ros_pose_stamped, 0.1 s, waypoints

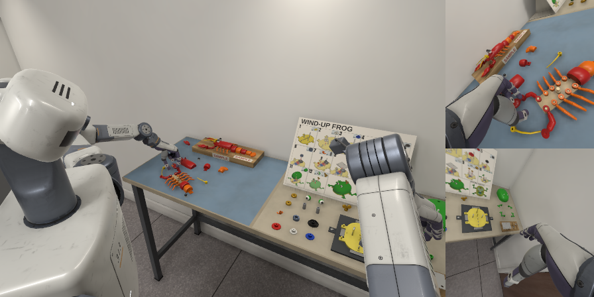R 633 -130 288, 0 0 -100, 100 0 0, 96, tips 15 -12 123, 21 106 124, 4 106 125, -13 107 122, -28 104 102. L 280 694 30, 4 -15 -99, -98 -18 -1, 16, tips 15 -25 125, 15 -68 125, 6 -44 74, -9 -40 66, -21 -39 60. Base. Camera 228 -386 685, 24 85 -48, 96 -29 -3
right_pose: {position: {x: 0.6326, y: -0.1298, z: 0.2883}, orientation: {x: -0.707, y: -0.707, z: -0.001, w: 0.000}}
right_gripper: {position: 0.0960}
right_thumb: {thumb_x: 0.0149, thumb_y: -0.0120, thumb_z: 0.1231}
right_index: {index_x: 0.0211, index_y: 0.1056, index_z: 0.1242}
right_middle: {middle_x: 0.0039, middle_y: 0.1063, middle_z: 0.1253}
right_ring: {ring_x: -0.0125, ring_y: 0.1067, ring_z: 0.1216}
right_little: {little_x: -0.0281, little_y: 0.1044, little_z: 0.1022}
left_pose: {position: {x: 0.2801, y: 0.6937, z: 0.0296}, orientation: {x: 0.767, y: -0.637, z: 0.062, w: 0.047}}
left_gripper: {position: 0.0156}
left_thumb: {thumb_x: 0.0149, thumb_y: -0.0251, thumb_z: 0.1247}
left_index: {index_x: 0.0149, index_y: -0.0678, index_z: 0.1254}
left_middle: {middle_x: 0.0062, middle_y: -0.0436, middle_z: 0.0739}
left_ring: {ring_x: -0.0095, ring_y: -0.0400, ring_z: 0.0657}
left_little: {little_x: -0.0214, little_y: -0.0392, little_z: 0.0597}
base: {forward: 0.0000, left: 0.0000, turn_left: 0.000}

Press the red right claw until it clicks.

right_pose: {position: {x: 0.6330, y: -0.1286, z: 0.2887}, orientation: {x: -0.707, y: -0.707, z: 0.000, w: 0.000}}
left_pose: {position: {x: 0.2864, y: 0.6970, z: 0.0446}, orientation: {x: 0.767, y: -0.637, z: 0.059, w: 0.046}}
left_gripper: {position: 0.0262}
left_thumb: {thumb_x: 0.0149, thumb_y: -0.0156, thumb_z: 0.1247}
left_index: {index_x: 0.0147, index_y: -0.0794, index_z: 0.1258}
left_middle: {middle_x: 0.0061, middle_y: -0.0430, middle_z: 0.0736}
left_little: {little_x: -0.0213, little_y: -0.0392, little_z: 0.0598}
base: {forward: -0.0001, left: 0.0000, turn_left: 0.000}
